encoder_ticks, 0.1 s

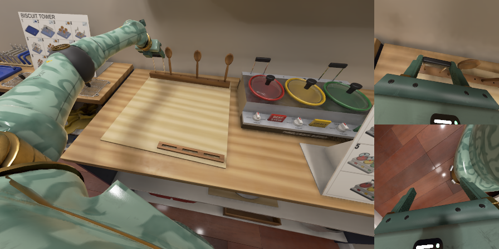R joints 30 32 -122 56 -135 22 -118, 83 -323 407, -26 0 -97, -1 100 0, 110. L joints 95 50 -84 44 92 -52 28, 731 562 993, 70 18 -70, 28 -96 4, 65. Torso joints 278. Base. Head 30 50. Camera 157 39 1309, 56 32 -77, 50 -87 0
2385,2412,662,2687,513,2299,710,110,3133,2618,1094,2544,3093,1461,2363,65,278,0,0,2048,2390,2617

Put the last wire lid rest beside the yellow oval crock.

2384,2410,661,2683,518,2297,708,110,3169,2647,1070,2578,3132,1440,2374,59,279,0,0,2048,2390,2617
